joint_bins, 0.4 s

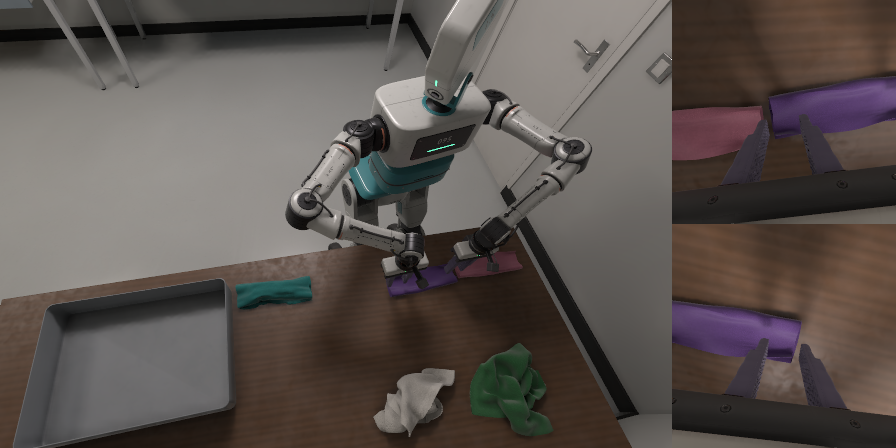R joints 97 54 -107 114 91 -74 67, 415 -218 863, 1 7 -100, -14 -99 -7, 43. L joints 103 9 -115 90 106 -64 66, 443 -8 862, -1 -7 -100, -13 -99 7, 43. Torso joints 342. Base. Camera 688 -613 1888, -46 24 -86, 37 93 6

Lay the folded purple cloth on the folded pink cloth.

114 126 123 122 115 140 126 86 128 128 128 128 128 128 128 86 128 128 128 128
